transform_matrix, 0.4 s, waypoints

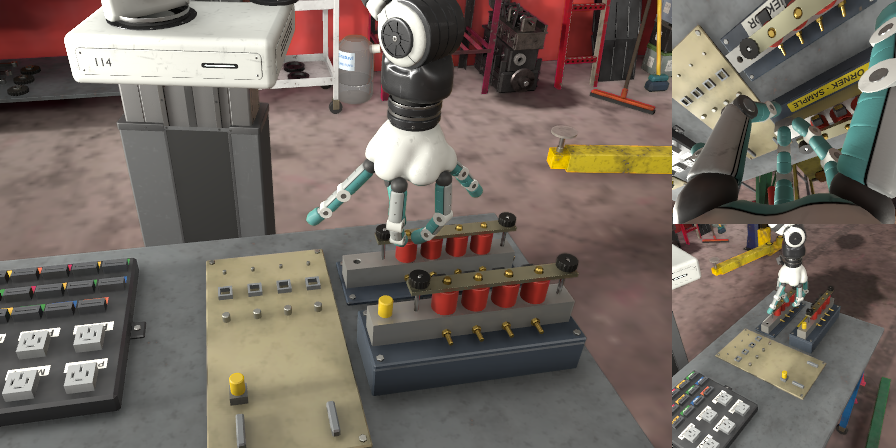R 429 418 1022, 0 1 -100, 95 32 0, 22, tips 0 -19 146, 113 -36 129, 11 15 146, -11 15 146, -110 -36 132. Camera 1068 368 1477, -81 -5 -58, -6 100 1
matrix: -0.325 0.946 0.001 0.429 0.946 0.325 0.006 0.418 0.006 0.003 -1.000 1.022; gripper: 0.022; thumb: 0.000 -0.019 0.146; index: 0.113 -0.036 0.129; middle: 0.011 0.015 0.146; ring: -0.011 0.015 0.146; little: -0.110 -0.036 0.132

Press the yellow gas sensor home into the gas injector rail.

matrix: -0.727 0.686 0.003 0.499 0.686 0.727 0.006 0.330 0.002 0.007 -1.000 1.020; gripper: 0.023; thumb: 0.000 -0.020 0.146; middle: 0.012 0.015 0.147; ring: -0.011 0.016 0.146; little: -0.113 -0.037 0.129
